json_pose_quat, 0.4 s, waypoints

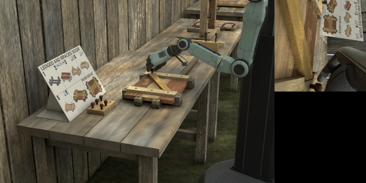R 195 -561 91, -30 -64 -70, 90 -44 2, 15, tips 20 33 149, 20 80 151, 8 52 87, -13 48 79. Base. Camera 2073 911 870, -71 -60 -36, -64 77 -1
{"arm": {"position": [0.195, -0.561, 0.091], "rotation": [0.211, 0.784, 0.486, -0.322], "gripper": 0.015, "thumb": [0.020, 0.033, 0.149], "index": [0.020, 0.080, 0.151], "middle": [0.008, 0.052, 0.087], "ring": [-0.013, 0.048, 0.079]}, "base": [0.000, 0.000, 0.000]}

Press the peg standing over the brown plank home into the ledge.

{"arm": {"position": [0.195, -0.561, 0.096], "index": [0.020, 0.081, 0.151], "middle": [0.008, 0.053, 0.088], "ring": [-0.013, 0.048, 0.080]}, "base": [0.001, 0.000, 0.001]}
